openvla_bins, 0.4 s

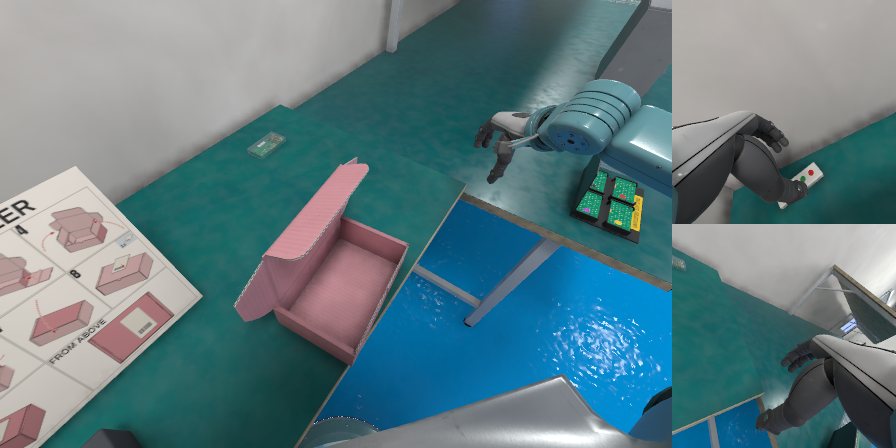R 305 -131 580, 0 47 88, 1 -88 47, 76, tips 15 1 124, 21 92 126, 4 92 125. L -739 157 364, 13 40 91, 86 41 -31, 58, tips 15 -10 124, 21 -83 125, 4 -83 125. Base. Head -14 52. Camera 547, 0 -62 -78

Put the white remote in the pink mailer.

128 128 128 128 128 128 202 128 128 128 128 128 128 128 128 128 97 180 164 124 118 122 154 128 128 128 128 128 128 128 128 128 128 128 128 128 128
